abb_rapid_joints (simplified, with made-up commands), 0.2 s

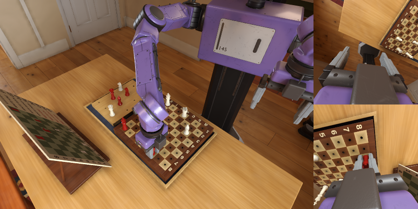R joints 106 13 53 60 -33 -85 -15, 626 -119 56, 0 0 -100, 97 -26 0, 19. L joints 165 11 22 100 8 -84 49, 468 162 271, 0 0 -100, 0 -100 0, 94. Torso joints 676. Camera 911 60 640, -60 -34 -72, -50 87 0
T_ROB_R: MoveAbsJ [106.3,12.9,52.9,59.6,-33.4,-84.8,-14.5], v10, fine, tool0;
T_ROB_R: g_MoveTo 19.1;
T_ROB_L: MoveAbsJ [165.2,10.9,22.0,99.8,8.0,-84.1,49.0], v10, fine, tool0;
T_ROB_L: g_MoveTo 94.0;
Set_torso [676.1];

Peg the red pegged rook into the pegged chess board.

T_ROB_R: MoveAbsJ [106.5,12.9,52.8,59.9,-33.4,-84.7,-14.4], v10, fine, tool0;
T_ROB_R: g_MoveTo 35.1;
T_ROB_L: MoveAbsJ [165.2,10.9,22.0,99.7,8.0,-84.1,49.0], v10, fine, tool0;
